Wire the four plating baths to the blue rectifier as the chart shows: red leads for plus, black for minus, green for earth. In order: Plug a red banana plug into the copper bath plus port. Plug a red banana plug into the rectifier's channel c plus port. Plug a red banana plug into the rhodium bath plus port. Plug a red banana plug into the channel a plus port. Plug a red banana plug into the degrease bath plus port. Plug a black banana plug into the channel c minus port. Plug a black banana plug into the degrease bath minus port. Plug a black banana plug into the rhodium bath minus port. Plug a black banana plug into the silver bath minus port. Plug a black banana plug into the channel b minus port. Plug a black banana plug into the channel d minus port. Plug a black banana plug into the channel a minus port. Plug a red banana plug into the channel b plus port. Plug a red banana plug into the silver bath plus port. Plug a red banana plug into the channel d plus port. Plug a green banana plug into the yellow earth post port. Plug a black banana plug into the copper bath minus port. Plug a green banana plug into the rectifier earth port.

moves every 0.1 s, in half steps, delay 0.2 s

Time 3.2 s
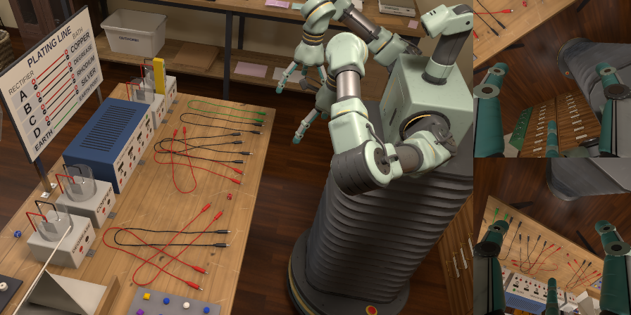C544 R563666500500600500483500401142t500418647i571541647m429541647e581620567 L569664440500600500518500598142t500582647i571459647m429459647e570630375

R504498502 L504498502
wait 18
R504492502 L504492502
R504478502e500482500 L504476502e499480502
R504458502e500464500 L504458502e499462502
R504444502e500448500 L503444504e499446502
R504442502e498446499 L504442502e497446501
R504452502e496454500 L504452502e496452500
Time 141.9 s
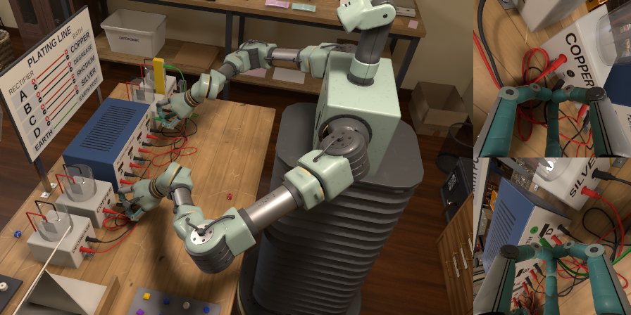C544 R447719516431571514569571485001t500493630i509504633m491504633e527678566 L429738432430570514431429514001t500507630i509496632m491497633e498681361

hold
hold
hold
hold
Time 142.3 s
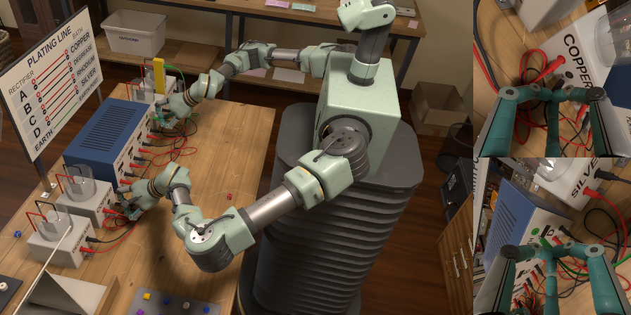C544 R446719516431571514569571485001t500493630i509504633m491504633e527678566 L428738433430570514431429514001t500507630i509496632m491497633e498681361

hold
Lt500497498
R504498502 L502498501
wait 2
R504496502
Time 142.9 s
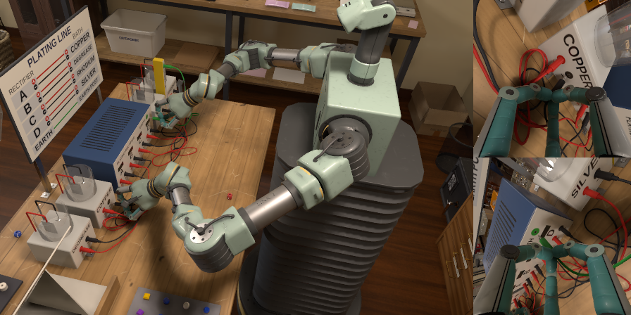C544 R446719516431571514569571485001t500493630i509504633m491504633e527678566 L428738433430570514431429514001t500507630i509496632m491497633e498681362

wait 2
R500498500502502505500 L501498503498510499500
R496498498503504508500 L498500504498518499500
R496500498 L496498503
R494498499503502504500 L495498502500510500500
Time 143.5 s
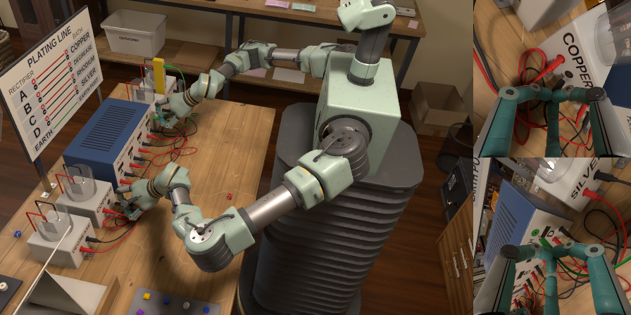C544 R446719517430570514569571485001t500493630i509504633m491504633e527678566 L428738433431570515431429515001t500507630i509496632m491497633e498681362

R492496503 L493496501
R487496502 L487498502
R484496505 L483496502
R479496505 L479496505
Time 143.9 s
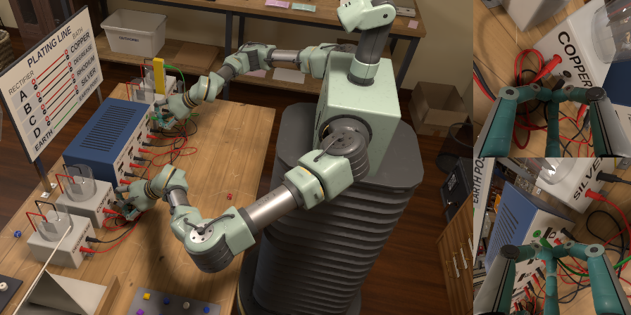C544 R444719517428568516566573485001t500493630i509504633m491504633e527679565 L427738433432571520432429520001t500507630i509496632m491497633e498679361

R478496507 L478494504
R475496509t500502499m509496494 L475494505
R472498510t500503498i491495493m510495493 L470494505
R472498510t500503498i490495492m511494492 L470494505
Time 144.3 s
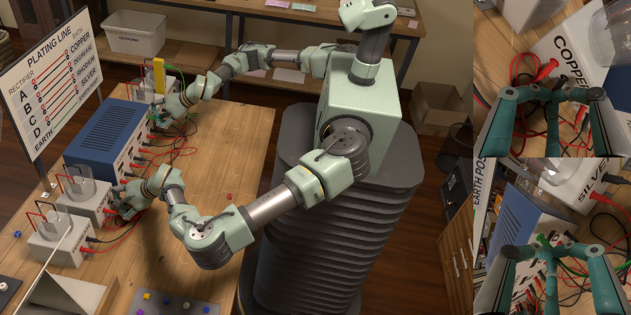C544 R441718517428568516566573485001t500494630i509504633m491504633e526679564 L424738434432571520432429520001t500507630i509496632m491497633e497679362

R475498509t500503498i489494492
hold
R485498508 L482498504
L485496503
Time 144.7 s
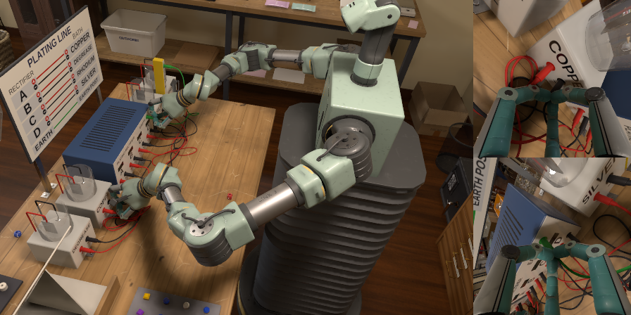C544 R440719517429568516567573485002t500495630i509505633m491505633e525678563 L422738434432571520432430520002t500506629i508494632m490496633e496679364

R485498508
hold
R490498506 L492496503
R502496501 L502496501
R509496500 L509496500
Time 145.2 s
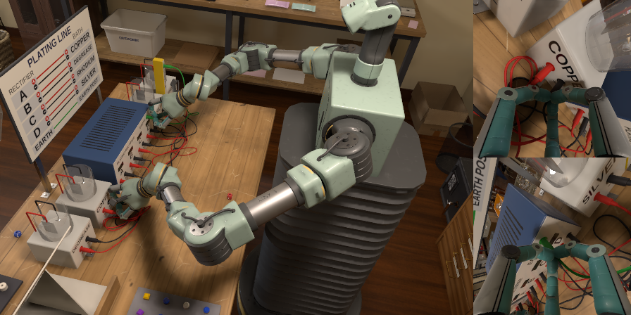C544 R439719518429568516567573485002t500495629i509506633m491506633e525678563 L422738434433571519432430520002t500506629i508494632m490495633e496679365

R510496498 L509496500
Rt500501499i491495493m509495493 Lt500499500i492506495m510504494
R504496500t500496501i497499497m503499497 Lt500504502i498502498m504500497
R504494500t500491502i504503499m496503499 Lt500510503i505497500m496496499
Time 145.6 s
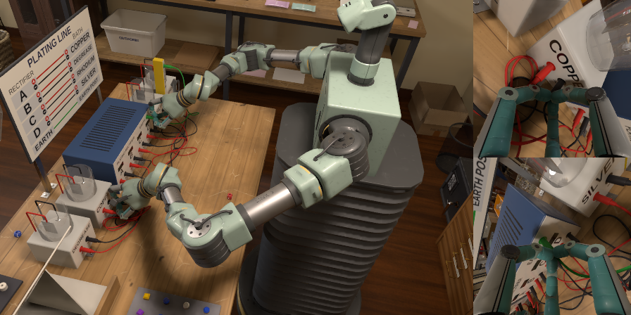C544 R440719517429568516566573485001t500494630i509505633m491505633e525678563 L423738434432571519432430520001t500507629i508495632m490496633e496679363

R507494499t500487503i508506500m492505500 L507494499t500512503i508495500m493494499
R515488497t500489502i508506500m491506500 L514488498t500511503i509495501m492493501
R524482497t500495501i505503501m495503501 L523478494t500505501i509495502m495496501
R537468494499500497500 L538462493499500497500t500501500i508495502
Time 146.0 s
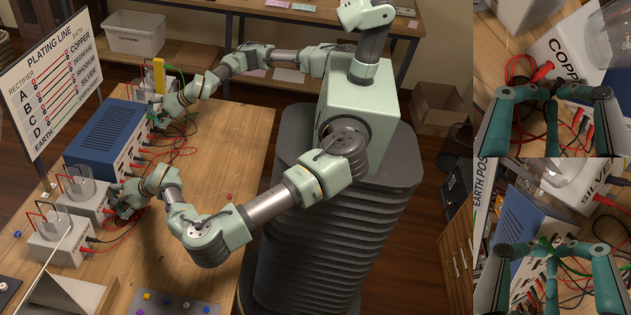C544 R440718518428568517566574485016t500483632i514508632m486508632e526678563 L423738434432571520432429520015t500517632i512493631m486493632e496679363

R550456490499500493500 L553446489498500495500m499500500
R567446488498500487500 L569430489498500490500i501499500
R583440485497500485500 L584418485496500487500i498501500
R590442484496500482500 L588414483495500484500i497502500
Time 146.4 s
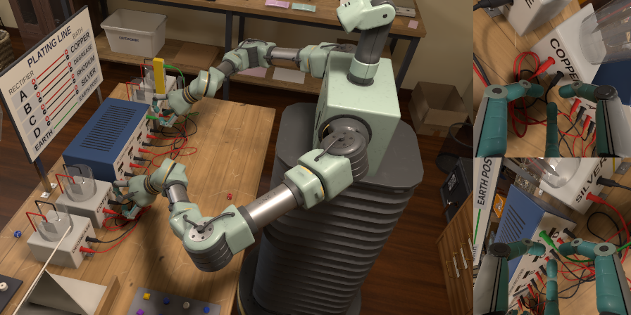C544 R445715516429569516567573485023t500480633i517510633m483510633e526676565 L428733433433571519431430520026t500520633i520488633m483490633e498676359

R587446485495500479500 L587418485495500484500
R577456486497500480500 L576430488495500484500
R563466488496500482500 L562444490497500485500
R545476492498500486500 L544460494496500487500
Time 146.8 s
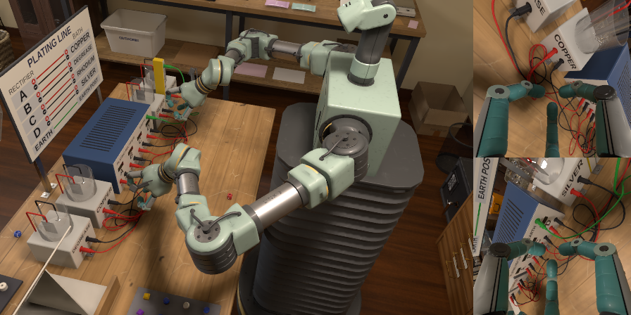C544 R459706514436575514573566483023t500480633i517510633m483510633e526668568 L442720430438577518426436522024t500520633i518490633m483490633e499667353

R530486495498502490500 L527474496
R517492498499500493500 L516486499
hold
hold
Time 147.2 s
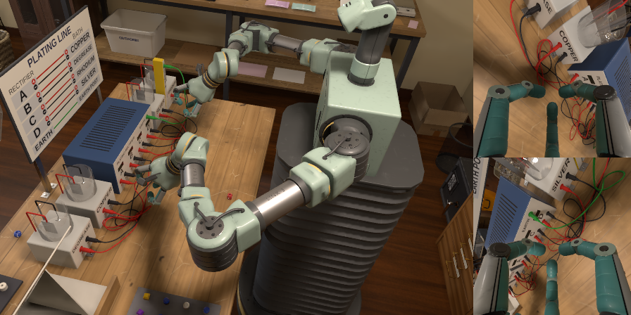C544 R468701512443581513579559482023t500480633i517510633m483510633e526661569 L450713428444582516422442523024t500520633i517490633m483490633e500661351

hold
hold
hold
hold
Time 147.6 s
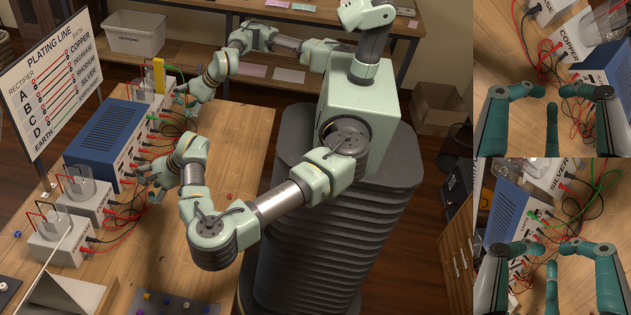C544 R468701512444582513580558482023t500480633i517510633m483510633e526661569 L451712428445582516421443523024t500520633i517490633m483490633e500660351

hold
hold
hold
hold
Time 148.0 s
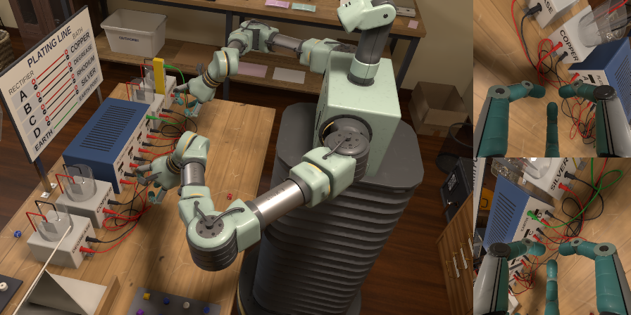C544 R468701512444582513580558482023t500480633i517510633m483510633e526661569 L451712428445582516421443523024t500520633i517490633m483490633e500660351

hold
hold
hold
hold
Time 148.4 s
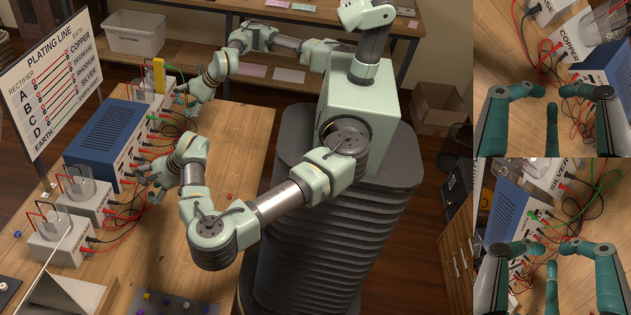C544 R468701512444582513580558482023t500480633i517510633m483510633e526661569 L451712428445582516421443523024t500520633i517490633m483490633e500660351

done
